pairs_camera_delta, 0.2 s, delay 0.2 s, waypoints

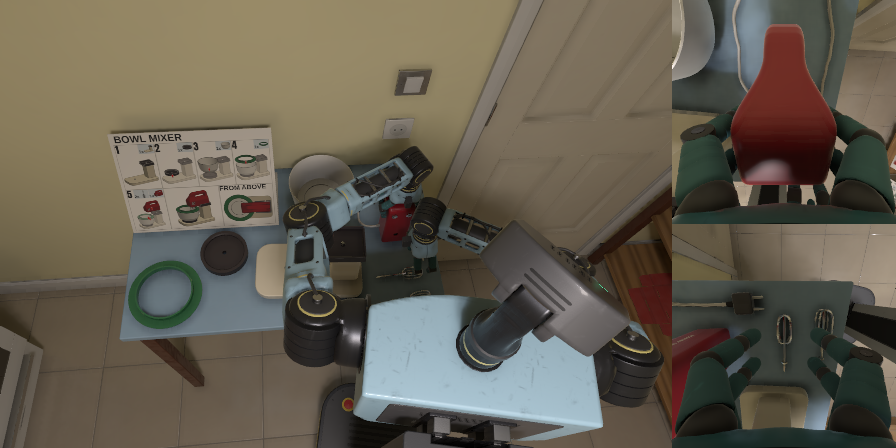R 222 90 1258, 6 48 87, 10 87 -49, 50, tips 19 -31 131, 19 35 131, -19 35 131, -19 -35 131. L 170 -47 1298, -5 40 91, 99 -9 9, 66, tips 19 41 131, 19 -41 131, -19 -42 131, -19 42 131. Base. Camera 1244, 4 -49 -87

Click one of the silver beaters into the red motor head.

R: position x=-4 y=+10 z=+14 rotation rx=+0.4 ry=+0.5 rz=-0.2 grip=-7 thumb thumb_x=+0 thumb_y=+3 thumb_z=+0 index index_x=+0 index_y=-5 index_z=+0 middle middle_x=+0 middle_y=-5 middle_z=+0 ring ring_x=+0 ring_y=+5 ring_z=+0 | L: position x=+1 y=+0 z=-2 rotation rx=+0.1 ry=-0.1 rz=+0.0 grip=-15 thumb thumb_x=+0 thumb_y=-24 thumb_z=-4 index index_x=+0 index_y=+36 index_z=-8 middle middle_x=+0 middle_y=+37 middle_z=-8 ring ring_x=+0 ring_y=-37 ring_z=-8 | base forward=+0 left=+0 turn_left=+0.0
